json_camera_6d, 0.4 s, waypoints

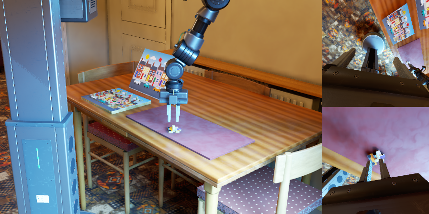R 50 47 1569, -1 94 34, 99 4 -9, 22. L -442 -445 1679, -1 94 34, 100 2 -4, 110. Base. Camera 1420, 1 -94 -34
{"right": {"position": [0.050, 0.047, 1.569], "rotation": [0.100, -0.339, 0.936, 0.995, 0.043, -0.091], "gripper": 0.022}, "left": {"position": [-0.442, -0.445, 1.679], "rotation": [0.047, -0.343, 0.938, 0.999, 0.024, -0.041], "gripper": 0.110}, "base": [0.000, 0.000, 0.000]}

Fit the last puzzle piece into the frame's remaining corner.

{"right": {"position": [0.051, 0.076, 1.577], "rotation": [0.100, -0.337, 0.936, 0.995, 0.043, -0.091], "gripper": 0.022}, "left": {"position": [-0.442, -0.445, 1.679], "rotation": [0.047, -0.343, 0.938, 0.999, 0.023, -0.041], "gripper": 0.110}, "base": [0.000, 0.000, 0.000]}
